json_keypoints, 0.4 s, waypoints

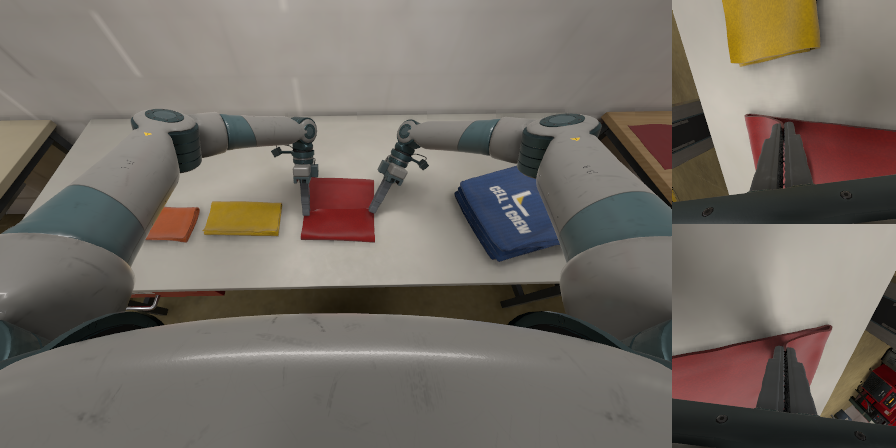R 545 -128 857, -52 38 -76, -82 1 57, 2. L 536 101 855, -57 1 -82, 82 -1 -57, 4. Base. Head 0 62. Camera 122 -1 1546, 47 0 -89, 0 -100 0
{"right": {"points": [607.5, -173.7, 948.2, 554.1, -127.7, 850.5, 535.6, -127.4, 863.3]}, "left": {"points": [603.5, 100.0, 953.6, 545.3, 100.7, 848.1, 525.9, 101.0, 861.4]}, "base": [0.0, 0.0, 0.000], "head": [0.000, 1.082]}

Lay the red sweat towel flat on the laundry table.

{"right": {"points": [608.8, -173.2, 945.4, 554.4, -127.9, 848.0, 537.8, -127.6, 859.6]}, "left": {"points": [606.0, 99.8, 950.1, 545.9, 101.2, 845.7, 528.5, 101.4, 857.8]}, "base": [0.1, 0.2, 0.000]}
